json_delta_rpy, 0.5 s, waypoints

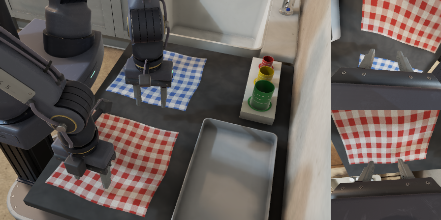R 363 -290 63, 0 0 -100, 100 -2 0, 58. L 408 -39 70, 2 -2 -100, -98 -19 -2, 54. Base. Camera 630 -592 676, -21 65 -73, 95 31 0

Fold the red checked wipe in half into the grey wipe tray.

{"right": {"position": {"x": 0.0, "y": -0.2, "z": 0.3}, "rotation": {"roll": 0.0, "pitch": -0.1, "yaw": -0.2}}, "left": {"position": {"x": -40.8, "y": -44.2, "z": -7.0}, "rotation": {"roll": 0.9, "pitch": 1.5, "yaw": -11.9}, "grip": 0.53}, "base": {"forward": 0.0, "left": -0.1, "turn_left": 0.0}}
